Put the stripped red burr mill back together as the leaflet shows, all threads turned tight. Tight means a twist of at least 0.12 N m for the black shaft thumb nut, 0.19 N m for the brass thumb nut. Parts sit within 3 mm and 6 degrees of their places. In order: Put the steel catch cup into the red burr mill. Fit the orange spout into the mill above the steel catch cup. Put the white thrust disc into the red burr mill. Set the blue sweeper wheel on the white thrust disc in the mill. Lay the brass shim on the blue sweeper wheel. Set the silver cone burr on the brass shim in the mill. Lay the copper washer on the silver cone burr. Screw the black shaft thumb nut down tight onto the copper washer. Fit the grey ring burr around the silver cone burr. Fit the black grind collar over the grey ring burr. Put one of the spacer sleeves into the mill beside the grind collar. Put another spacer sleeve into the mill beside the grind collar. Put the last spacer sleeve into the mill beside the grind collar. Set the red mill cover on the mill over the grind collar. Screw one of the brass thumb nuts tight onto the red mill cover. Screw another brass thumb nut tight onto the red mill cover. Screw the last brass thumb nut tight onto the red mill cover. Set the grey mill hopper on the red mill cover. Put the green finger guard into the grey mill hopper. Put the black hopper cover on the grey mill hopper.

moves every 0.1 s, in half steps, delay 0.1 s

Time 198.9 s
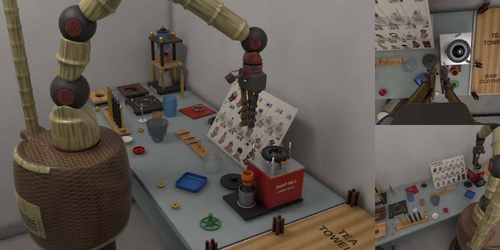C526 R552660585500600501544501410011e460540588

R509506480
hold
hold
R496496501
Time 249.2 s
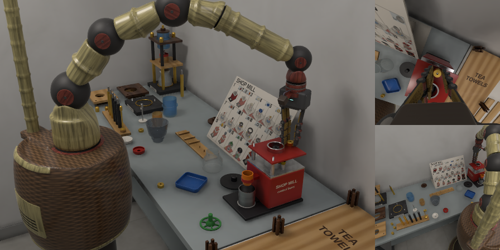C526 R586673580500600500579500439024e488564585

hold
hold
R497496499500544500500
R497496499500588500500
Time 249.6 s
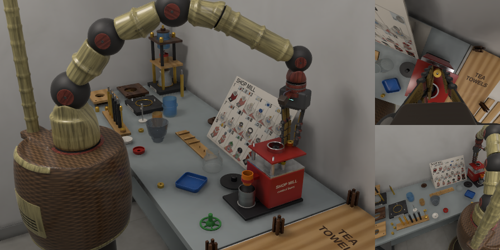C526 R586673580500600500577500437023e488564585

R496496501500604500500
R496496501500604500500
R496496501500606500500
R496496501500606500500
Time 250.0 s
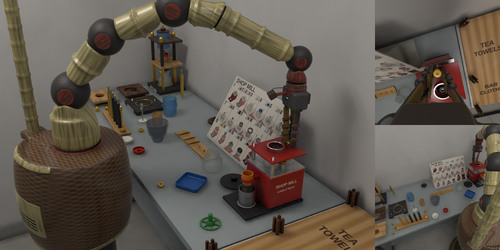C526 R586673580500600500513500401023e488564585

R496496501500606500500
R496496501500606500500
R496496501500606500500
R497496502500606500500
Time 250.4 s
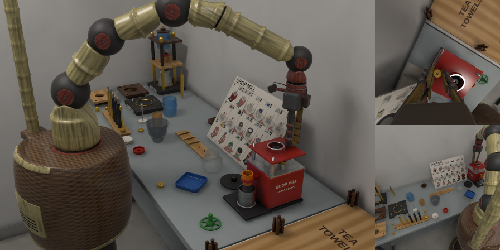C526 R586673580500600500439500420023e488564585

R497496502500606500500
R497496502500606500500
R497496502500606500500
R497496502500606500500
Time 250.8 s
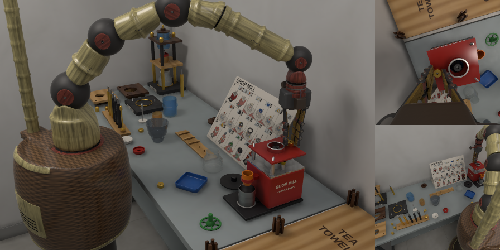C526 R585673580500600500401500486023e488564585

R497496502500606500500
R497496502500606500500
R498496504500606500500
R498496504500606500510
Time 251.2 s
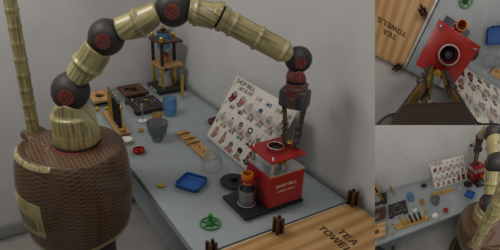C526 R585673580500600500419500559023e488564585

R498496504500606500507
R497496502500592500500
R497496502500520500500
R498496501500442500500
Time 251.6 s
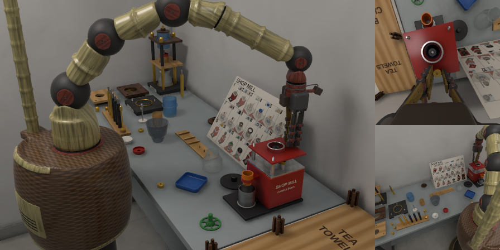C526 R585674580500600500474500596027e488564585

R497496499500402500500
R496496498502394499500
R496494498502394499500
R496494498500394500500
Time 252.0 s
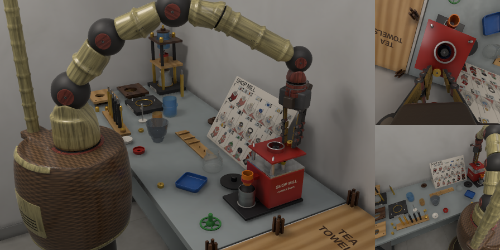C526 R586674580500600500418500558030e488564585

R497496499500394500500
R496498501500394500500
R497496499500394500500
R497494499500394500500
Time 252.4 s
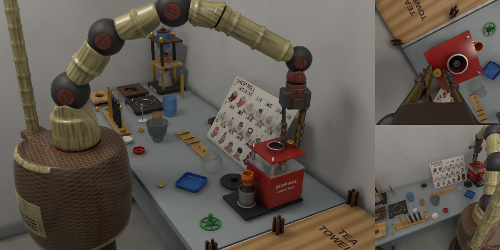C526 R585674580500600500400500494030e488564585

R497496499502394499500
R497496499502394499500
R496496498500394500500
R497496499500394500500
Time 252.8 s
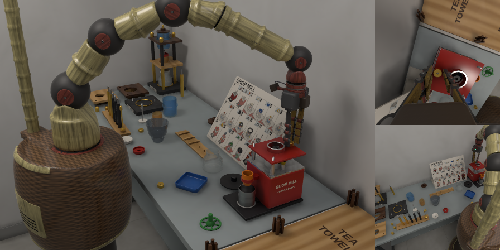C526 R586673580500600500441500419030e488564585

R497496499500394500500
R497496499500394500500
R497496499500394500500
R498496501500394500488
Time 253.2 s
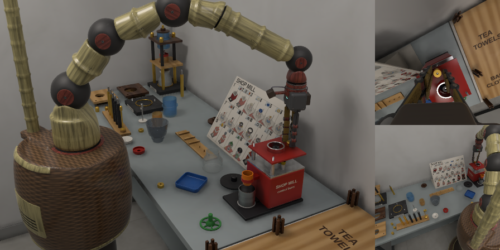C526 R586673580500600500514500401030e488564585

R498496501502394499500
R496496501502402499500
R496496501499438498500
R497494499499476498500
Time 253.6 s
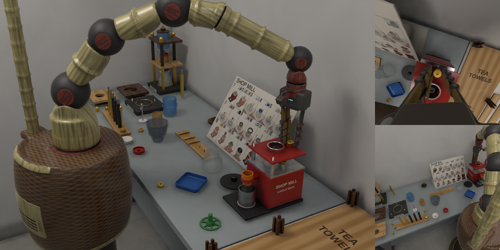C526 R586674580500600500576500435030e488564585

hold
hold
hold
R497496499500500500492
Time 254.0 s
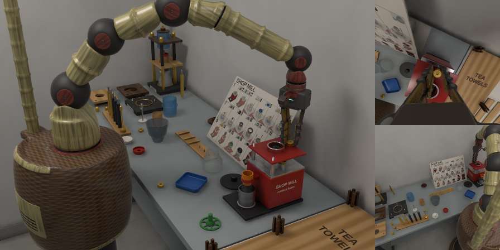C526 R586673580500600500579500439024e488564585

hold
hold
R496496501500544500500
R496496501500588500500
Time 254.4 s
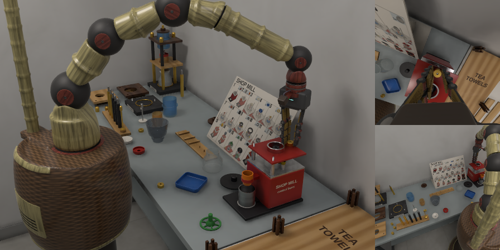C526 R586673580500600500577500436023e488564585

R496496501500604500500
R496496501500604500500
R496496501500606500500
R496496501500606500500
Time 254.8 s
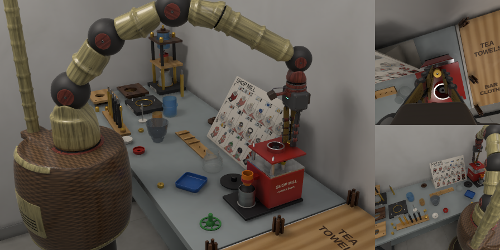C526 R586673580500600500513500401023e488564585

R494496502500606500500
R494496502500606500500
R495496503500606500500
R495496503500606500500
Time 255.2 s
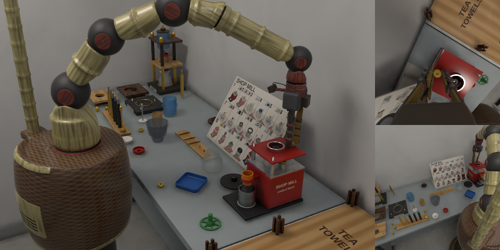C526 R586673579500600500447500415023e488564585

R495496503500606500500
R495496503500606500500
R496496505502606499500
R498496504502606499500
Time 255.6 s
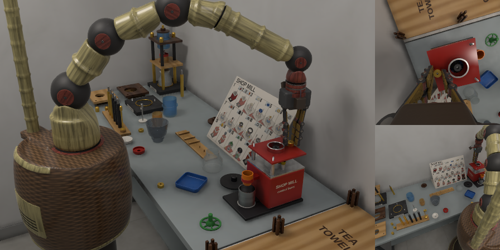C526 R585673580500600499403500476023e488564586

R498496504502606499500
R498496504500606500500
R498496504500606500500
R498496504502606499510
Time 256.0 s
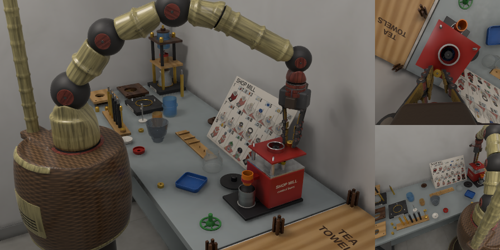C526 R585674580500600499414500551023e488564586

R498496504502606499507
R498496504502592499500
R498496504500520500500
R497496502500442500500
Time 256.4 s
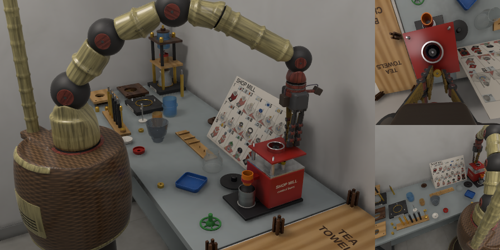C526 R585674580500600500474500597023e488564585

R497496502502402499500
R497496499502394499500
R496496498500394500500
R496496498500394500500
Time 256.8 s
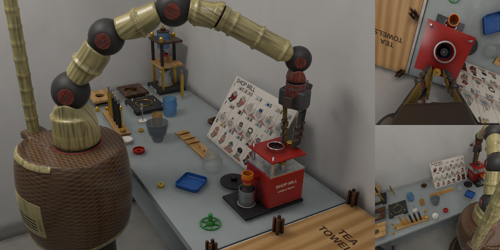C526 R586674580500600500419500558030e488564586

R497496499500394500500
R497496499500394500500
R497496499500394500500
R497496499500394500500
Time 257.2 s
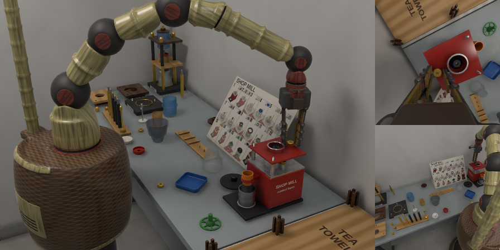C526 R585674580500600500401500484030e488564586

R496496498500394500500
R497496499500394500500
R497496499500394500500
R497496499500394500500
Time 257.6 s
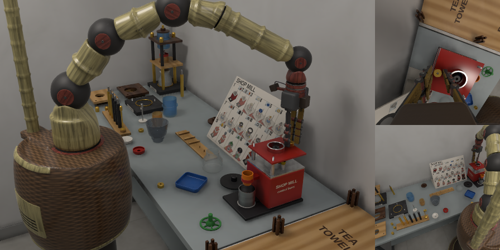C526 R586674580500600499433499426030e488564586

R497496499500394500500
R497494499500394500500
R497496499500394500500
R497496499500394500488
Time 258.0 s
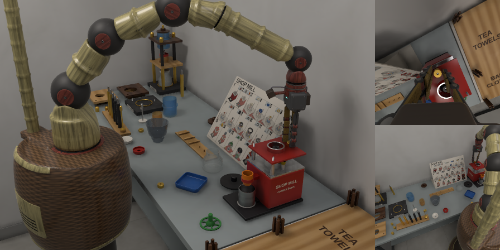C526 R586674580500600499514499401030e488564586

R496496501500394500500
R496496501500402500500
R497496499500438500500
R497496499500476500500
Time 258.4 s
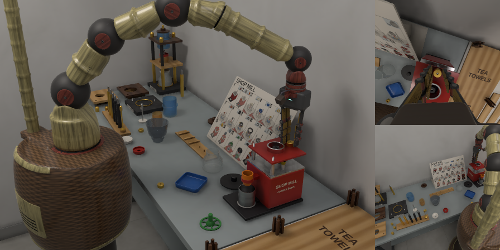C526 R586674580500600499576499435027e488564585

hold
hold
R498496501500500500492
hold
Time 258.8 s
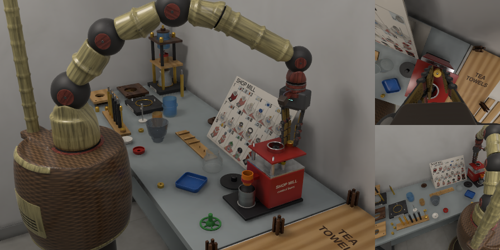C526 R586674580500600499579500439024e488564585

hold
R497496499502544499500
R496496501502586499500
R496496501500604500500
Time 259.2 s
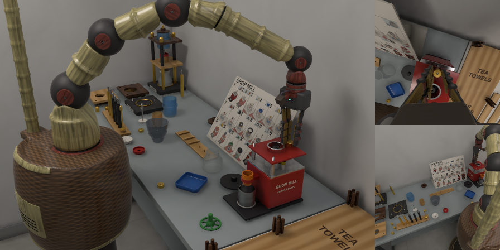C526 R586674580500600500564500424023e488564585

R496496501500606500500
R496496501500606500500
R496496501500606500500
R496496501500606500500
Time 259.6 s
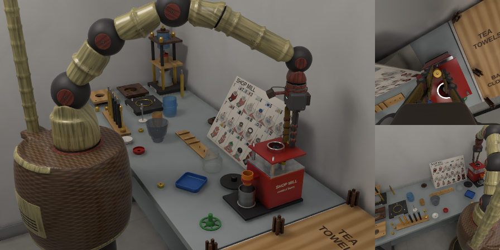C526 R586674580500600500493500400023e488564585

R496496501500606500500
R496496501500606500500
R495496503500606500500
R495496503500606500500
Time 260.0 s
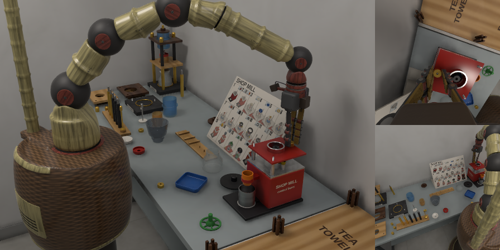C526 R586674580500600500425500434023e488564585

R495496503500606500500
R497496502500606500500
R497496502500606500500
R497496502500606500500
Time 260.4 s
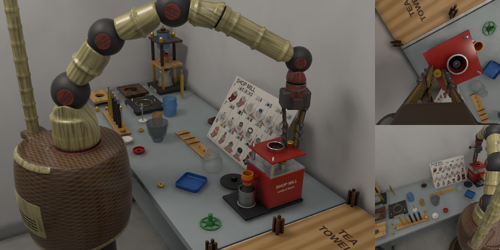C526 R585674580500600500400500505023e488564585

R497496502500606500500
R497496502500606500500
R497496502500606500510
R497496502500606500507
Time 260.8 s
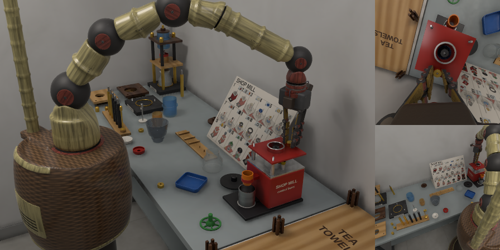C526 R585674580500600500432500574023e488564585

R497496502500592500500
R497496502500520500500
R497496499499442498500
R497496499501402497500
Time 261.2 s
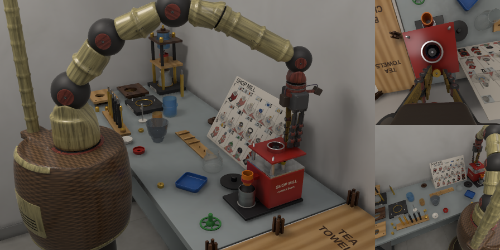C526 R585674580500600500463500593030e488564586

R496496498502394499500
R496496498500394500500
R496496498500394500500
R496496501500394500500
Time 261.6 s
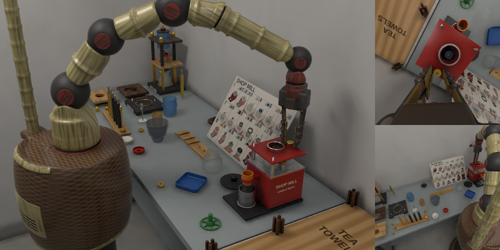C526 R585674580500600500409500541030e488564585

R496496501500394500500
R497496499500394500500
R497496499500394500500
R497496499500394500500
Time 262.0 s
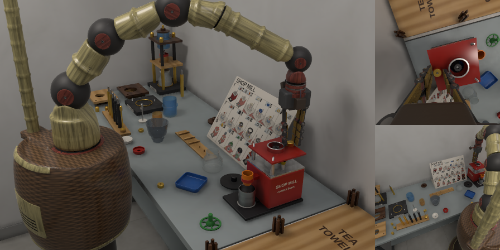C526 R585674580500600500403500474030e488564585

R497496499500394500500
R497496499500394500500
R497496499500394500500
R497496499500394500500
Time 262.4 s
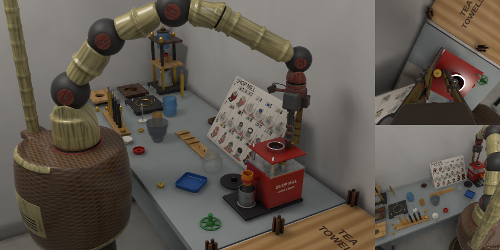C526 R585674580500600500458500409030e488564585

R497496499500394500500
R497494499500394500500
R497494499502394499488
R498496501502394499500
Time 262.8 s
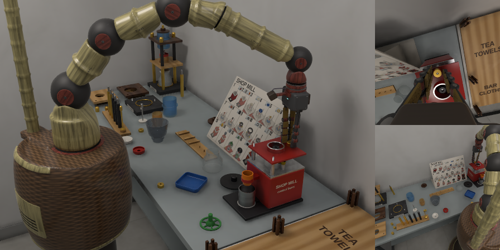C526 R586674580500600499524500403030e488564585

R497496499500402500500
R497496499499438498500
R496496501499476498500
R496496501
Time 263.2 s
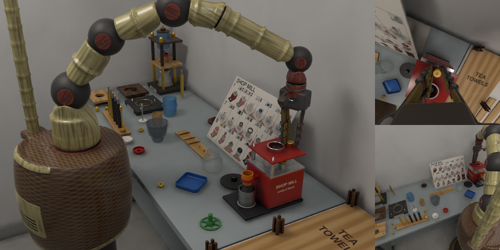C526 R586674580500600500579499438025e488564585

hold
hold
R496496501500502500492
hold
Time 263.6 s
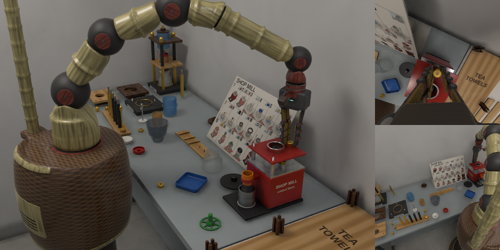C526 R586674580500600499579499439023e488564585

hold
hold
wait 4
R494496499500542500500
R494496499500586500500
